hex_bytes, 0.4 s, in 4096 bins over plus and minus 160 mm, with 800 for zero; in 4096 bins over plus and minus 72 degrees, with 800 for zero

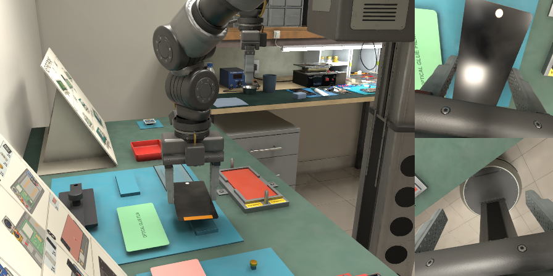R 114 181 1094, 0 100 0, 6 0 100, 110. L -28 344 682, -1 100 0, 98 1 18, 71. Camera 390, 0 32 95, 100 0 0

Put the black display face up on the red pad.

8008008008008008000008FC9316ED80F80ABA5715
